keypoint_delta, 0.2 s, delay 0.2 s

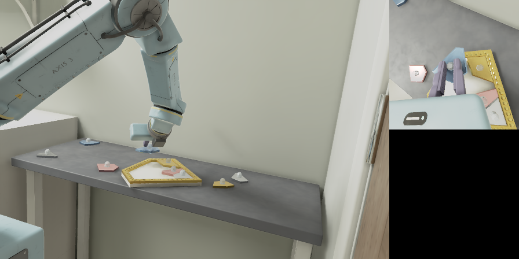R -108 247 930, -26 66 71, 94 0 34, 14. Camera 329, 2 20 98, 100 -9 0

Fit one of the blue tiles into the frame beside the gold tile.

R528516495488500488458500484
